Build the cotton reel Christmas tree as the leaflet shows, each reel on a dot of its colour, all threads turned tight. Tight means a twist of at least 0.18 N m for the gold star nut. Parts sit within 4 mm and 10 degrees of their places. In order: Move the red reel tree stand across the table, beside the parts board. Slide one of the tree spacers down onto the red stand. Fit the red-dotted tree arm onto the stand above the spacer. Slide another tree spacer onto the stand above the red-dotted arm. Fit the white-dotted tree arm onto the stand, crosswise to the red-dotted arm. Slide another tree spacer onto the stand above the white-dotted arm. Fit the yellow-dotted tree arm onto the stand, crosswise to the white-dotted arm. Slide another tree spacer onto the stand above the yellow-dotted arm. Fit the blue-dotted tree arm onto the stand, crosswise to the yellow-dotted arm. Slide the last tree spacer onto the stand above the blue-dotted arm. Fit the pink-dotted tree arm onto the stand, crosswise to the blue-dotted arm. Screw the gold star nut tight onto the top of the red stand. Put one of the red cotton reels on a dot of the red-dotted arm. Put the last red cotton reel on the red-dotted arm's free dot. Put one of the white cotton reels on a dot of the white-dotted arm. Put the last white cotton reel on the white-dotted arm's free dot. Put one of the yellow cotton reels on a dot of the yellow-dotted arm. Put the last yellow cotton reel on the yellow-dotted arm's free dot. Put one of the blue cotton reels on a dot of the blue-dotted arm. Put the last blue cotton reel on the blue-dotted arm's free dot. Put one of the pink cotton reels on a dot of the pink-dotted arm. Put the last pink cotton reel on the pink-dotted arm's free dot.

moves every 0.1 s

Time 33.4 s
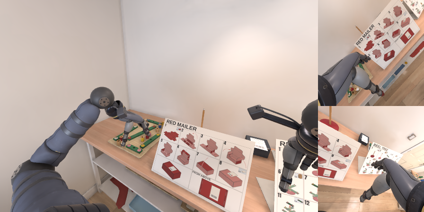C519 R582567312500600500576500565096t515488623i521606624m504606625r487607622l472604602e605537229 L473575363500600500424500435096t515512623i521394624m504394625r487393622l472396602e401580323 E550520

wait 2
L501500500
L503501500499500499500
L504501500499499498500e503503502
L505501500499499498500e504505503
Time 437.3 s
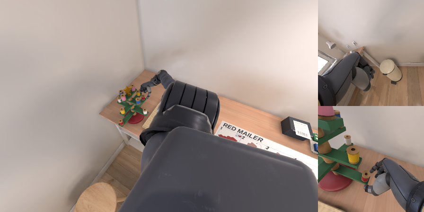C551 R467674412480591463413500549027t515518624i515576625m506543574r490540566l479539559e518605349 L397665159475597496596526512000t521456580i518452625m506457574r490460566l478461560e446569107 E429552

R497512494
R496510494
R496505497
R497501501
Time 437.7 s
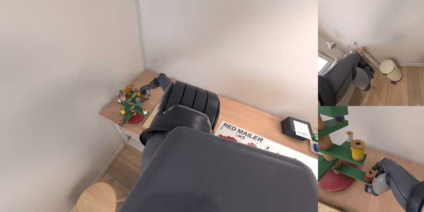C551 R466678410480591463413501549027t515518624i515576625m506543574r490540566l479539559e517607348 L397665159475597496596526511000t521456580i518452625m506457574r490460566l478461560e446569107 E429552

R498500502
R498500502
R498500501
R498499501
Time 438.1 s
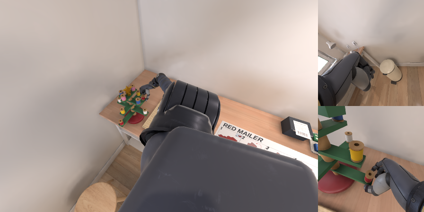C551 R465678411480591463413501549027t515517624i515576625m506543574r490540566l479539559e515606349 L397665159475597496596526511000t521456580i518452625m506457574r490460566l478461560e446569107 E429552

hold
hold
Rt500501500
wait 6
Rt500502500
hold
hold
R498500502500500501500t499502500
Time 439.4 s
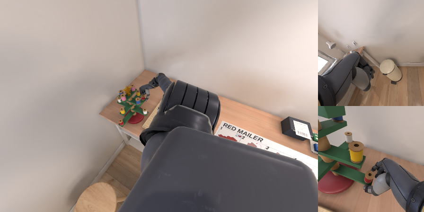C551 R464678411480591463413500549028t515517624i515576625m506543574r490540566l479539559e515606349 L397665159475597496596526511000t521456580i518452625m506457574r490460566l478461560e446569107 E429552

R496500503
Rt499503500
hold
Rt500506500
Rt500507500
hold
Rt500508499
hold
Rt500508499
hold
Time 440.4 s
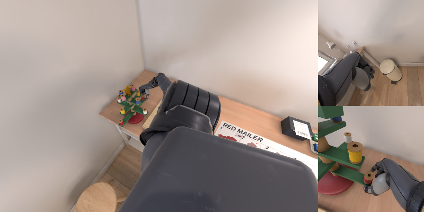C551 R463678412479590463413500549029t515515625i515576625m506543574r490540566l479539559e513605351 L397665159475597496596526512000t521456580i518452625m506457574r490460566l478461560e446569107 E429552

R497500501t500509499
R496500501501500500500t499509499
R496500501
hold
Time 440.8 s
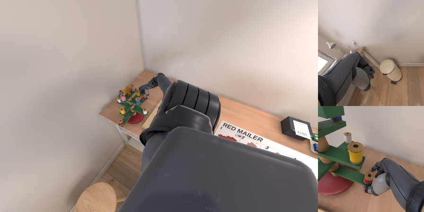C551 R463678412479591464413500549030t515515624i515576625m506543574r490540566l479539559e513605350 L397665159475597496596526512000t521456580i518452625m506457574r490460566l478461560e446569107 E429552

Rt500511498
hold
Rt500512498
hold
Rt500512499
R497500502t500513499
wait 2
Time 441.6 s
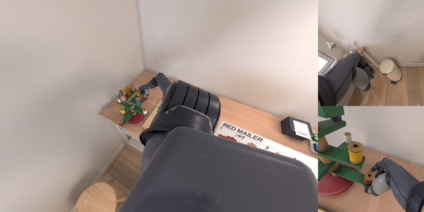C551 R463678412479591463413500549029t515515625i515576625m506543574r490540566l479539559e512605351 L397665159475597496596526512000t521456580i518452625m506457574r490460566l478461560e446569107 E429552

R499500500500501500500t501514498
R502500498
R502500498
R502498499
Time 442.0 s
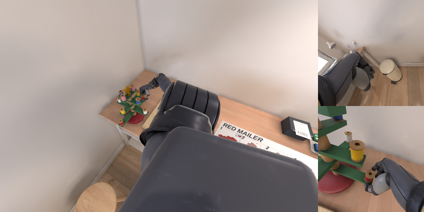C551 R464678411479591464413500550024t515521624i515576625m506543574r490540566l479539559e515606349 L397665159475597496596526512000t521456580i518452625m506457574r490460566l478461560e446569107 E429552

R502492503
R504486508t500507499
R505482511t500506499
R505481510t499500500
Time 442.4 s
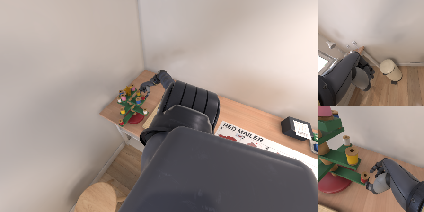C551 R467672414479591464413500550017t515527623i515576625m506543574r490540566l479539559e518605350 L397666159475597496596526512000t521456580i518452625m506457574r490460566l478461560e446569107 E429552

R505478505500502500500t500492501
R506472499500505500500t500491501
R509464493501509499500t500492501
R512455491502512499500
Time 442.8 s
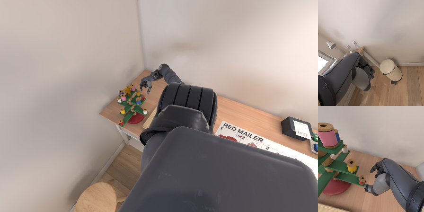C551 R469661414477591466418500557025t515519624i515576625m506543574r490540566l479539559e529606346 L397665158475597496596526511000t521456580i518452625m506457574r490460566l478461560e446569107 E429552

R515451486502513499500
R518451482501513499500
R523458476501513498500
R527466469501514498500e534505464
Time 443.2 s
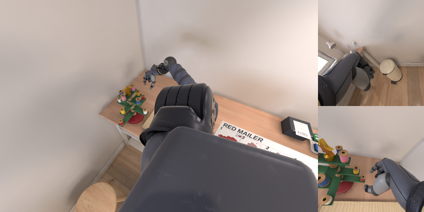C551 R477640407473593474431500572027t515517624i515576625m506543574r490540566l479539559e548606335 L397665159475597496596526512000t521456580i518452625m506457574r490460566l478461560e446569107 E429552

R530476461501515498500e530509455
R533485456501515498500
R533493455501514498500
R531499456501513498500
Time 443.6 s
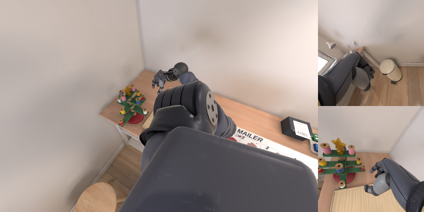C551 R493633387471594485451499587027t515517624i515576625m506543574r490540566l479539559e561610313 L397666159475597496596526512000t521456580i518452625m506457574r490460566l478461560e446570107 E429552

R525503465500510498500
R516506477500507498500
R508506488
R503504496499501500500
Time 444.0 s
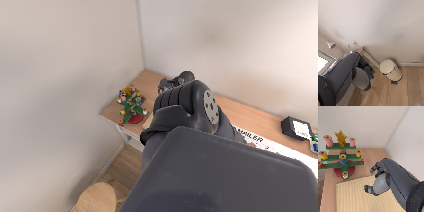C551 R499634378472595488459500591027t515517624i515576625m506543574r490540566l479539559e565611297 L397666159475597496596526512000t521456580i518452625m506457574r490460566l478461560e446570107 E429552

hold
hold
hold
hold
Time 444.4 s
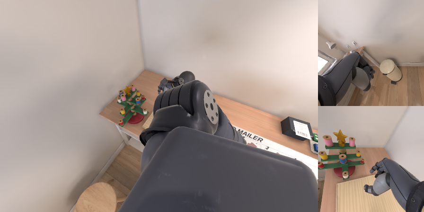C551 R499635378471595487459500591027t515517624i515576625m506543574r490540566l479539559e565611297 L397666159475597496596526511000t521456580i518452625m506457574r490460566l478461560e446570107 E429552

hold
hold
hold
hold
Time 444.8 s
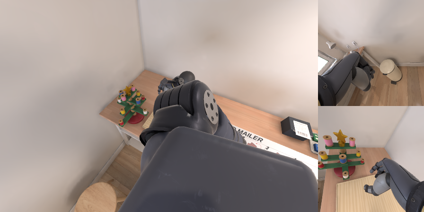C551 R499635378472595487459500591027t515517624i515576625m506543574r490540566l479539559e565611297 L397666159475597496596526511000t521456580i518452625m506457574r490460566l478461560e446570107 E429552

hold
hold
hold
hold
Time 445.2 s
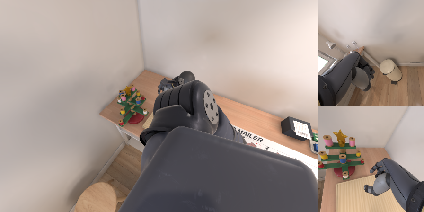C551 R499635378472595487459500591027t515517624i515576625m506543574r490540566l479539559e565611297 L397666159475597496596526511000t521456580i518452625m506457574r490460566l478461560e446570107 E429552

done
